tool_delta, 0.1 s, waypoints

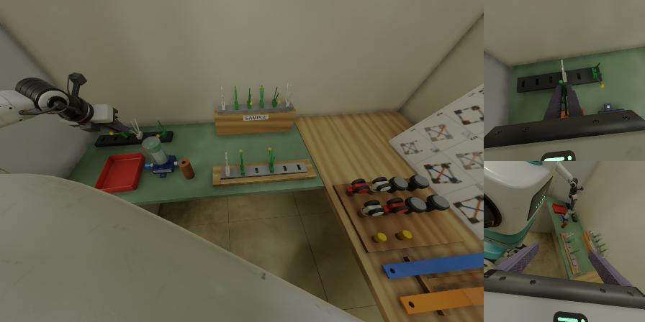R 258 113 26, -66 57 49, 30 -39 87, 128. L -459 409 481, -6 84 54, 99 0 10, 13. Base. Head 24 51. Camera 529, 0 78 62, 100 0 0

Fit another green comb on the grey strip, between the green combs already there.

R500499501 L495572481500499500487 B500500500 E498500
